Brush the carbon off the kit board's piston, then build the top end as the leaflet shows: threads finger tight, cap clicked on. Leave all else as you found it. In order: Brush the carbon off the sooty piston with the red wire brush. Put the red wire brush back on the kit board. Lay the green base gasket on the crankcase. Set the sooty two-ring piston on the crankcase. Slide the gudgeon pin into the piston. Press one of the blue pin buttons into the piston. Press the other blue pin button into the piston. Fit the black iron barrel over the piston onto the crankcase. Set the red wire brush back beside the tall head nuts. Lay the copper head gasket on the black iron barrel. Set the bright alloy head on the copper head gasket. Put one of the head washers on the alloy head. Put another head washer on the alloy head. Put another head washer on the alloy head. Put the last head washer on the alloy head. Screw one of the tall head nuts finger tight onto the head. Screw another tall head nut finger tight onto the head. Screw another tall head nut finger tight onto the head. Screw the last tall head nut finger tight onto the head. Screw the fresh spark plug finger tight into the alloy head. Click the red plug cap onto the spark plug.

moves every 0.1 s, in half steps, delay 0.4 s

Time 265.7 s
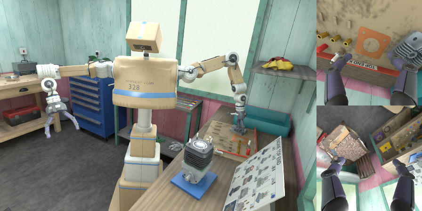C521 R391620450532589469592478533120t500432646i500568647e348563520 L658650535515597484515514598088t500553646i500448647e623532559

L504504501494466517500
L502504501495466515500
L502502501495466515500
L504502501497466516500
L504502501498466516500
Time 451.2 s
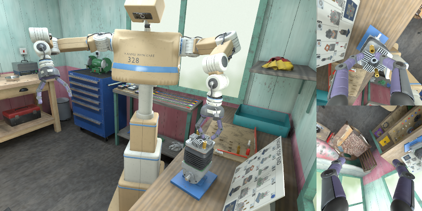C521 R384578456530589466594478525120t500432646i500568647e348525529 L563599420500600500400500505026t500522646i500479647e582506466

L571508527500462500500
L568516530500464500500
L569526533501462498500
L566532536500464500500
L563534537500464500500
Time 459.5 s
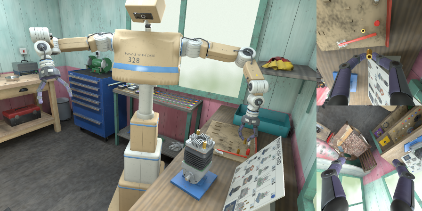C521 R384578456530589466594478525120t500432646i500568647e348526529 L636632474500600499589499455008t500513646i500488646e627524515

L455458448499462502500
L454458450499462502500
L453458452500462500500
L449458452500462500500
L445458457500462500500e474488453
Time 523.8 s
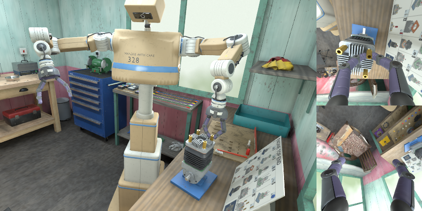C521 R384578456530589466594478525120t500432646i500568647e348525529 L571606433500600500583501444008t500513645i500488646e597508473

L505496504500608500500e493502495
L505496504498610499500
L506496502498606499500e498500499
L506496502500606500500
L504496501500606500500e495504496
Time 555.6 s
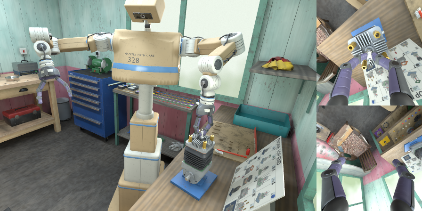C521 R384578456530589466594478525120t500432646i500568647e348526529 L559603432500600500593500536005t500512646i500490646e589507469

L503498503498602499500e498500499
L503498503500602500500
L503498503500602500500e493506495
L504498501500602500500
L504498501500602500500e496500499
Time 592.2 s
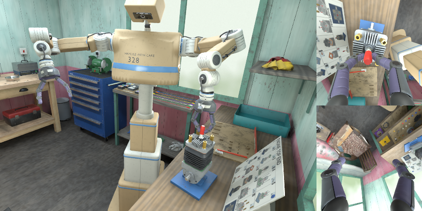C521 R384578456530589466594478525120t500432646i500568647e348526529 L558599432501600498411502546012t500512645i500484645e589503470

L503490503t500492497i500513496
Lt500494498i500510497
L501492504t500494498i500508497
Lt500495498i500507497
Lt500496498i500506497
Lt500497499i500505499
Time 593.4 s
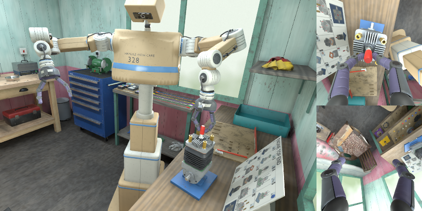C521 R384578456530589466594478525120t500432646i500568647e348525529 L558598432501600498411502545015t500514646i500482647e589503470

hold
L503496503
L504478501502500501500
L504460501504500501500
L504456501
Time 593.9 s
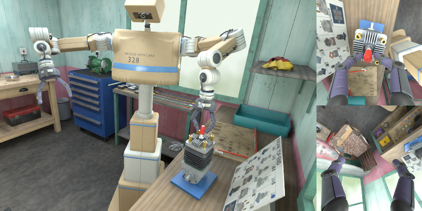C521 R384578456530589466594478525120t500432646i500568647e348526529 L558597432501600498411502545025t500519646i500478647e589503470

L506462502502500501500
L506476502
hold
L501498503
Lt500494500i500506500
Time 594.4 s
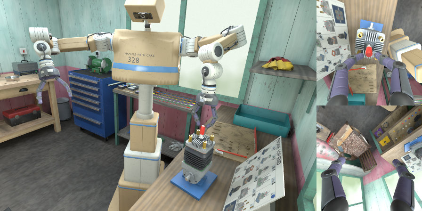C521 R384578456530589466594478525120t500432646i500568647e348526529 L559590432501600500411501546026t500522646i500479647e590499471

hold
Lt500494500i500506500
Lt500494500i500506500
Lt500494500i500506500
Lt500494500i500506500
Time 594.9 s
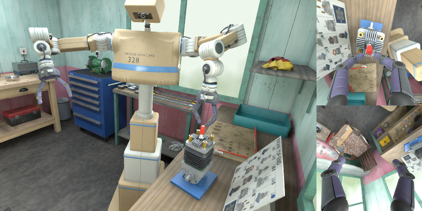C521 R384578456530589466594478525120t500432646i500568647e348526529 L559588432501600500411500546022t500519646i500481647e590498471

Lt500494500i500506500
Lt500494500i500506500
Lt500499499i500502499
Lt500493497i500511495
Lt500486493i500522489
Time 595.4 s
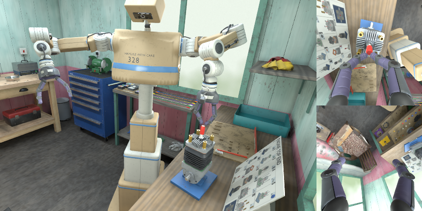C521 R384578456530589466594478525120t500432646i500568647e348526529 L559588432501600500411500546006t500511646i500488647e590498471

Lt500478488i500531481
Lt500484492i500524487
Lt500492496i500513494
L501504503t500499499i500503498
L501508503t500500499i500503498
L501510503i500503498
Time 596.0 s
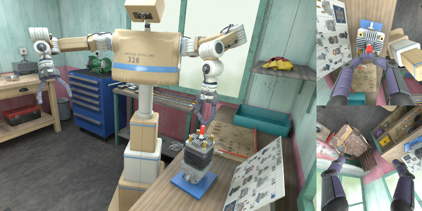C521 R384578456530589466594478525120t500432646i500568647e348526529 L559588432501600500411500546000t500505645i500494646e590498471

L501510503
L501512503t500495497i500509496
L503516503t500486493i500521489
L503520503t500479488i500531481
L504522501t500480489
L506522502t500480490
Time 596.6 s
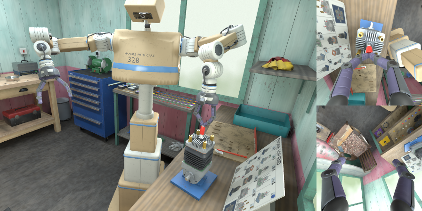C521 R384578457530589466594478525120t500432646i500568647e348525529 L559590432501600500411500545000t500506645i500493646e589499471

L506522502t500502503i500500503
hold
Lt500501502i500501502
L506520502t500511502i500491502
L506506502t500520502i500479502
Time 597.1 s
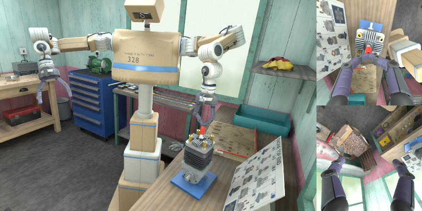C521 R384578457530589466594478525120t500432646i500568647e348526528 L558590432500600500411500546000t500504643i500494644e589499471

L503486503t500533502i500472502
L495462509t500530502i500467502
L481446519t500517500i500478500
L453460538i500490500
L427482551t500501500i500498500
L421496551e461492484
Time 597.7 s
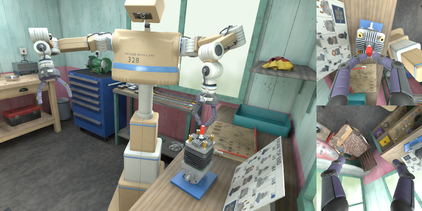C521 R384578456530589466594478525120t500432646i500568647e348526528 L559590432501600501411500546024t500522646i500481646e589499471

L429500545e460492486
L445498536e465488490
L463498527e470484494
L484498516e482488498
hold
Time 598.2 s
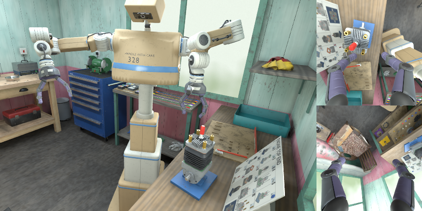C521 R384578457530589466594478525120t500432646i500568647e348525529 L544582441501600500411501546061t500539646i500461647e585494470

hold
hold
hold
hold
hold
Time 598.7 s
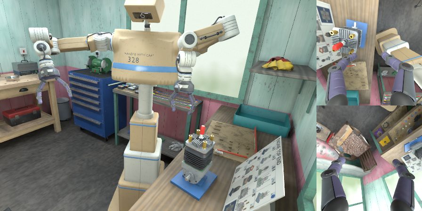C521 R384578457530589466594478525120t500432646i500568647e348525529 L535582447501600500411501546060t500539646i500462647e579490469

hold
hold
hold
hold
hold
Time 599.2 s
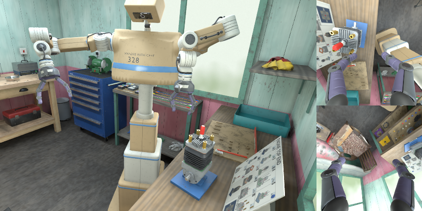C521 R384578456530589466594478525120t500432646i500568647e348525529 L535582446501600500411500546060t500539646i500462647e579491469

hold
hold
hold
hold
hold
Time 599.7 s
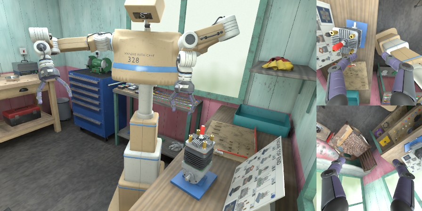C521 R384578456530589466594478525120t500432646i500568647e348525529 L535582446501600500411500546060t500539646i500462647e579491469

done
